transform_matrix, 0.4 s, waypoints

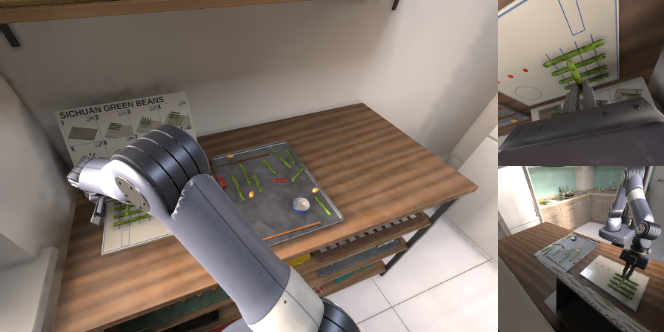R 574 353 78, 40 -3 -92, 5 100 -1, 10. Base. Camera 19 130 674, 68 -22 -70, -30 -95 0
matrix: -0.915 0.050 0.400 0.574 0.042 0.999 -0.028 0.353 -0.401 -0.009 -0.916 0.078; gripper: 0.010
base: 0.000 0.000 0.000

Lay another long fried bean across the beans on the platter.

matrix: -0.915 -0.029 0.402 0.568 -0.028 1.000 0.008 0.370 -0.402 -0.004 -0.916 0.070; gripper: 0.007
